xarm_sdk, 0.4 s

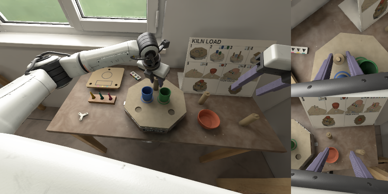R 464 -276 238, 30 -3 -95, -8 -100 0, 68. L 556 46 108, 35 -13 -93, -38 -93 -1, 42. Base. Camera 142 16 523, 59 13 -80, 22 -98 0
right.set_servo_cartesian([464.3, -276.4, 238.0, -180.0, -17.7, -4.9])
right.set_gripper_position(454)
left.set_servo_cartesian([555.6, 46.2, 107.9, -179.5, -21.9, -22.3])
left.set_gripper_position(280)
base.move(0.0, 0.0, 0.0)

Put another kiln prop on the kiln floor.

right.set_servo_cartesian([486.1, -255.4, 206.7, -179.8, -18.2, -1.6])
right.set_gripper_position(421)
left.set_servo_cartesian([547.2, 49.8, 129.3, -179.5, -22.0, -22.3])
